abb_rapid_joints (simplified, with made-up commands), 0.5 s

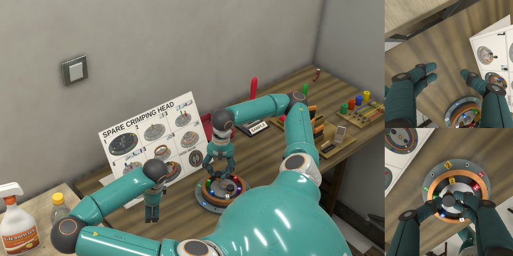R joints 96 80 -50 134 101 -97 -143, 383 -208 883, 0 0 -100, -76 -65 0, 18, tips 0 -20 145, 12 16 146, -12 15 146. L joints 113 63 -64 133 -95 88 58, 424 81 898, 27 -12 -95, 75 -59 29, 45, tips 0 31 145, 12 -31 146, -12 -31 146. Torso joints 359. Base. Camera -466 862 2172, 53 -58 -63, -73 -69 2
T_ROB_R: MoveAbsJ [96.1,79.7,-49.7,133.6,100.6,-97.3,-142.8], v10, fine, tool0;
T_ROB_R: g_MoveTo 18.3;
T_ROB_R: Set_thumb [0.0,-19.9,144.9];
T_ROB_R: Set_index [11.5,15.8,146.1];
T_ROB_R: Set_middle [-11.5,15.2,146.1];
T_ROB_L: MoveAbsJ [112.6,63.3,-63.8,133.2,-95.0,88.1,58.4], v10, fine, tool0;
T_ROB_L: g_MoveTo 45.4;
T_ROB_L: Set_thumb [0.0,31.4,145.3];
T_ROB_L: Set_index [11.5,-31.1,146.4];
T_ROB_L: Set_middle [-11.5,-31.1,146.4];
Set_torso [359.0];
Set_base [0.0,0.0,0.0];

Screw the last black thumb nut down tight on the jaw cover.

T_ROB_R: MoveAbsJ [94.7,79.5,-50.3,133.8,98.8,-96.4,-142.9], v30, fine, tool0;
T_ROB_R: g_MoveTo 3.5;
T_ROB_R: Set_thumb [0.0,-10.3,141.3];
T_ROB_R: Set_index [11.5,8.0,143.2];
T_ROB_R: Set_middle [-11.5,8.3,143.1];
T_ROB_L: g_MoveTo 45.8;
T_ROB_L: Set_thumb [0.0,31.5,145.3];
T_ROB_L: Set_index [11.5,-32.0,146.1];
T_ROB_L: Set_middle [-11.5,-31.2,146.4];
